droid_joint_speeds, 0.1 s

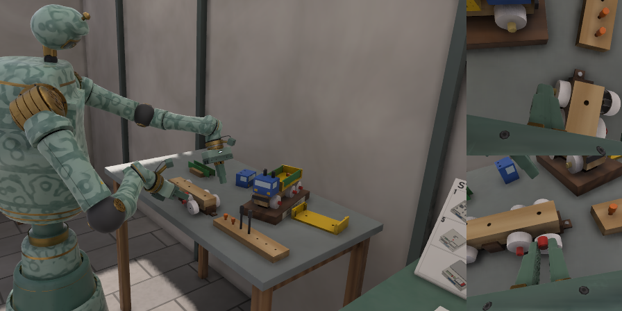R joints 39 31 -76 117 9 -73 -95, 455 -27 83, 76 35 -54, 42 -91 0, 13. L joints 69 14 -65 59 93 -80 -5, 615 48 102, 18 -38 -91, -91 -42 0, 0. Torso joints 355. Base. Camera 281 -1320 658, 25 92 -31, 97 -25 4

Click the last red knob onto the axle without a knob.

[-0.04, -0.02, -0.05, -0.13, -0.14, 0.13, 0.03, 1.00, -0.06, -0.02, 0.00, -0.06, -0.05, 0.08, -0.08, 1.00, 0.000, 0.000, 0.000, 0.00]
